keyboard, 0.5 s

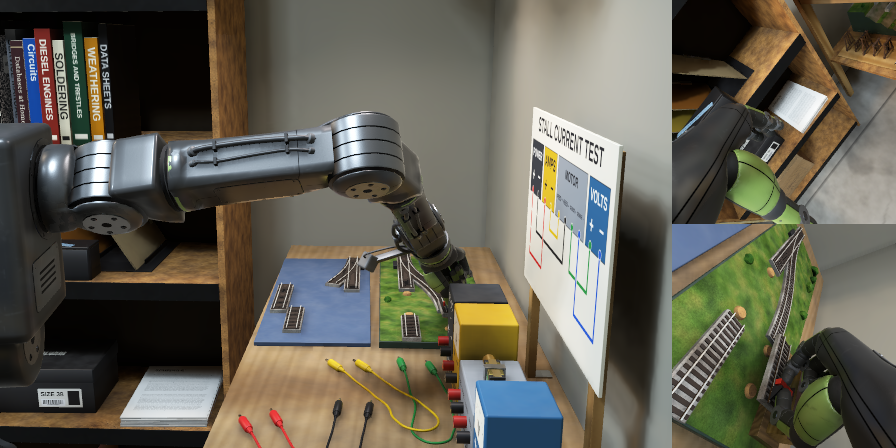R 205 456 1257, 44 90 3, 4 -6 100, 0, tips 17 37 106, 19 54 108, 6 44 65, -10 43 58, -21 41 52. L -564 400 1319, -1 100 -1, -42 -1 -91, 96, tips 15 12 123, 21 -106 124, 4 -106 125, -12 -107 122, -28 -104 102. Base. Camera 509, 0 24 97, 100 0 0

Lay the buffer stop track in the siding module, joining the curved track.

R> a1 f15 i2 e1 j1
